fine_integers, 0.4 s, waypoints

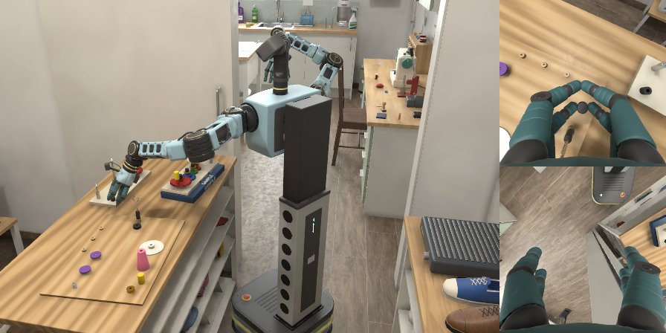R 392 -329 397, 0 0 -100, 0 100 0, 112, tips 19 -66 131, 19 66 131, -19 66 131, -19 -66 131. L 296 665 116, 24 47 -85, 89 -46 0, 0, tips 19 4 131, 19 -9 131, -19 -15 131, -19 15 131. Base. Camera -1185 1294 979, 67 -61 -43, -67 -74 -1
39191,-32942,39673,1,-31398,29,11170,1856,-6587,13115,1857,6571,13121,-1857,6571,13121,-1857,-6572,13120,29597,66465,11577,-23683,-14363,-6772,0,1858,393,13074,1857,-892,13071,-1857,-1504,13097,-1857,1492,13091,0,0,0

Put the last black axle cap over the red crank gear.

39233,-32942,39654,0,-31398,33,11170,1856,-6583,13116,1857,6567,13123,-1857,6567,13122,-1857,-6567,13123,43341,55753,15664,-24590,-13175,-7078,0,1858,112,12946,1857,-592,12871,-1857,-907,12947,-1857,978,12945,0,5,3
